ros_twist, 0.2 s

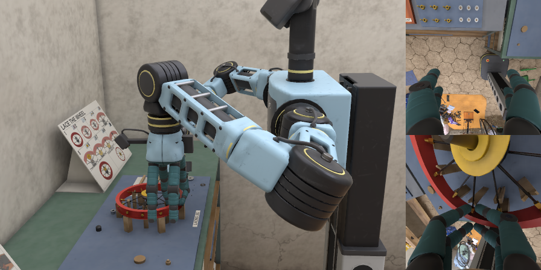R 396 -137 92, -2 47 -88, -33 -84 -44, 5, tips 19 -11 130, 19 10 130, -19 8 129, -19 -8 129. L 331 339 334, 0 0 -100, 0 -100 0, 112, tips 19 66 131, 19 -66 131, -19 -66 131, -19 66 131. Base. Camera 202 1058 683, 8 -95 -30, -100 -8 -2

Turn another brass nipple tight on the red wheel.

right_twist: {linear: {x: 0.017, y: 0.020, z: 0.011}, angular: {x: -1.42, y: 0.87, z: -0.52}}
right_gripper: {position: 0.007}
right_thumb: {thumb_x: 0.000, thumb_y: 0.000, thumb_z: 0.000}
right_index: {index_x: 0.000, index_y: 0.009, index_z: 0.000}
right_middle: {middle_x: 0.000, middle_y: 0.012, middle_z: 0.003}
right_ring: {ring_x: 0.000, ring_y: -0.011, ring_z: 0.002}
left_twist: {linear: {x: 0.000, y: -0.002, z: 0.001}, angular: {x: 0.00, y: 0.00, z: 0.00}}
left_gripper: {position: 0.112}
left_thumb: {thumb_x: 0.000, thumb_y: 0.000, thumb_z: 0.000}
left_index: {index_x: 0.000, index_y: 0.000, index_z: 0.000}
left_middle: {middle_x: 0.000, middle_y: 0.000, middle_z: 0.000}
left_ring: {ring_x: 0.000, ring_y: 0.000, ring_z: 0.000}
cmd_vel: {linear: {x: 0.000, y: 0.000}, angular: {z: 0.00}}
